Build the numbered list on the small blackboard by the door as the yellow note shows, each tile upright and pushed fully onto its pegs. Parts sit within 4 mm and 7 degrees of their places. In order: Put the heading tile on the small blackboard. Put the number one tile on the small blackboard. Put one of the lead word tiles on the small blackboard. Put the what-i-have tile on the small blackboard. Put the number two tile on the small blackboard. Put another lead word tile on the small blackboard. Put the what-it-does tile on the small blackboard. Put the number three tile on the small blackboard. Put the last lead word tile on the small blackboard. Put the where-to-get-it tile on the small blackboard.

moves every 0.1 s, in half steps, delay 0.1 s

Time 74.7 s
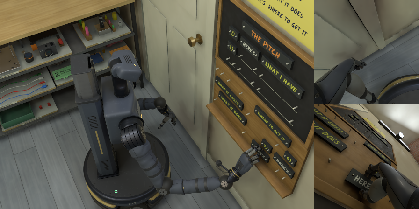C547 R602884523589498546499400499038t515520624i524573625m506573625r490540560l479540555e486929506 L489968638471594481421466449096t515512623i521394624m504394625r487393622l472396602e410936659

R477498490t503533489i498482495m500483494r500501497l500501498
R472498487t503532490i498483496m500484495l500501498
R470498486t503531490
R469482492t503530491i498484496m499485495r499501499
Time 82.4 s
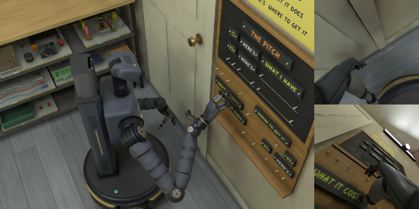C547 R566841569589498545498400499061t515509624i523585625m506585625r490540566l479539560e497907483 L489968638471594481421466449096t515512623i521394624m504394625r487393622l472396602e410936659

R504598523e439572542
R516578523
R528552524500498500500
R532524522
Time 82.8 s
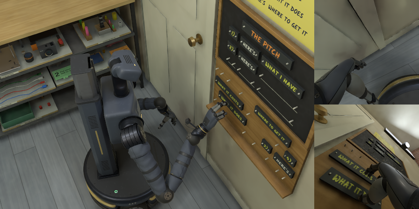C547 R567863575589498545498400499061t515509624i523585625m506585625r490540566l479539560e485924494 L489968638471594482421466449096t515512623i521394624m504394625r487393622l472396602e410936659

R531508518
R524500513
R517498507
hold
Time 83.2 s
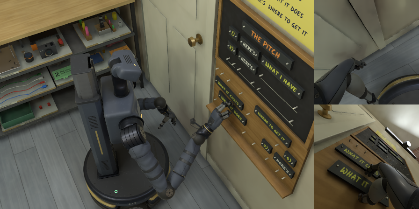C547 R573865578589498546498400499061t515509624i523585625m506585625r490540566l479539560e488924498 L489968638471594482421466449096t515512623i521394624m504394625r487393622l472396602e410936659

hold
R500500500
hold
Rt500504500i500496500m500496500
Rt500512500i500488500m500488500
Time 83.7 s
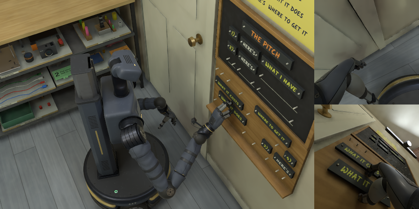C547 R574865579589498546499400499061t515509624i523585625m506585625r490540566l479539560e488924498 L489968638471594482421466449096t515512623i521394624m504394625r487393622l472396602e410936659

Rm500488500
Rt500511500i500488500m500488500
Rt500509500i500495500m500495500
Rt501511498i500494499m500494498r500500499l500500499
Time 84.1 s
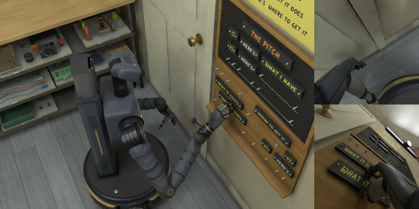C547 R574865579589498546499400499040t515518625i524573626m507573626r490540566l479539560e488924498 L489968638471594482421466449096t515512623i521394624m504394625r487393622l472396602e410936659

Rt502526493i499488496m499488495r500500497l500500497
Rt504537487i498481494m499482493
Rr500500497
Rt504537487i498479495m499480493r500500497l501501498
Rl501501498
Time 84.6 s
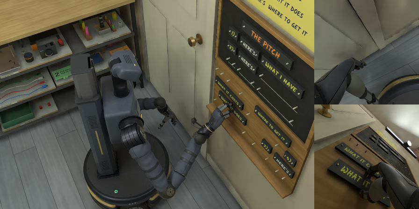C547 R574865579589498546499400499038t515520624i524573625m506573625r490540562l479540556e488924498 L489968638471594481421466449096t515512623i521394624m504394625r487393622l472396602e410936659

Rr500500497l501501498
Rt503535488i498480495m499482494r500501497l500500498
Rt503531490i498482495m500483494l500500498
R496498499t503529491i498483496m500484495r500501498l500500498
R491498496t503528492i498484496m500485495r500501498l500501498
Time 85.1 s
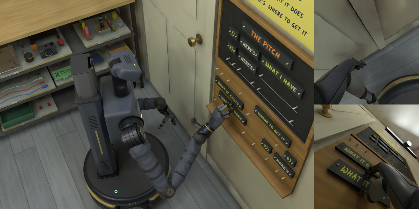C547 R574865579589498546499400499038t515520624i524572626m506573625r490541558l479540554e488924498 L489968638471594481421466449096t515512623i521394624m504394625r487393622l472396602e410936659

R483498491t502528492i498485496
R478498488t502527493m499487496r499501499
R472498487i498486497r499501499l500501499
R470496484
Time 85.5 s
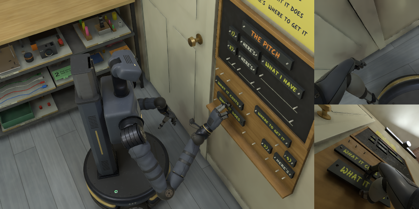C547 R571865577589498546499400499038t515519624i524572625m507572625r490541557l478541552e486924496 L489968638471594481421466449096t515512623i521394624m504394625r487393622l472396602e410936659

R478482474e492486466
R489464463t503529492r500501500e504472458
R502442454e519456451
R516424448t503530491i499485496m499486495e531440445
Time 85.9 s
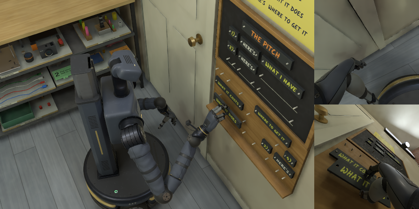C547 R566861571589498546499400499038t515519624i523572626m506572625r490542556l478542551e484921489 L489968638471594481421466449096t515512623i521394624m504394625r487393622l472396602e410936659

R525414442e537426442
R530408438e533420443
R530408438e526418448
R530408438e519418453
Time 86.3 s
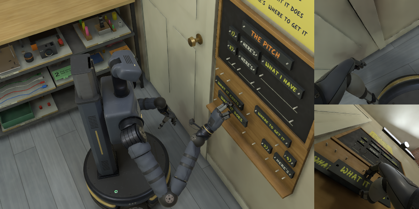C547 R571843559589498546499400499038t515519624i524572625m506572625r490543556l478542551e491907477 L489968638471594481421466449096t515512623i521394624m504394625r487393622l472396602e410936659

R529408440e516418458
R530408438
R530408438
R530408438
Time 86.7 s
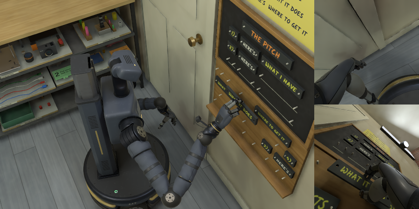C547 R578824546589498546499400499038t515519624i524572625m506572625r490543556l478542551e495889468 L489968638471594481421466449096t515512623i521394624m504394625r487393622l472396602e410936659

R529408440t503531491i498484496m500485495
R529410440
R529410440
R529410440
